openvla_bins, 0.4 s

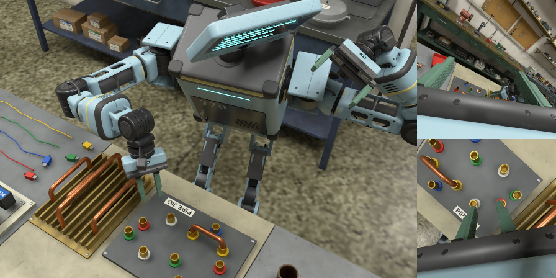R -157 151 1157, 13 91 39, -93 25 -28, 34. L 295 -127 981, -64 58 -49, -71 -70 9, 110. Base. Camera 1064, 1 -71 -71

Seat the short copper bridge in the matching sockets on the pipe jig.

70 109 147 128 171 171 80 128 128 128 128 128 128 255 128 128 128
